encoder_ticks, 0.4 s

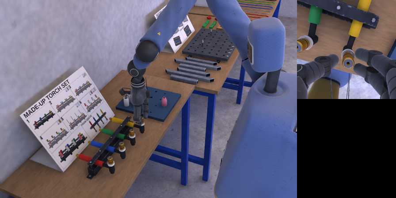R joints 138 14 -120 122 -52 31 -93, 573 37 89, 0 -1 -100, 33 -94 1, 27, tips 0 -25 176, 15 24 178, -15 24 178. Torso joints 505. Base. Camera -79 963 998, 45 -68 -58, -86 -52 -5
3619,2207,686,3438,1455,2401,990,27,0,-25,176,15,24,178,-15,24,178,505,0,0,2048

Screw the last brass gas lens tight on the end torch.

3652,2194,646,3447,1509,2405,491,19,0,-21,176,15,19,178,-15,19,178,506,0,0,2048
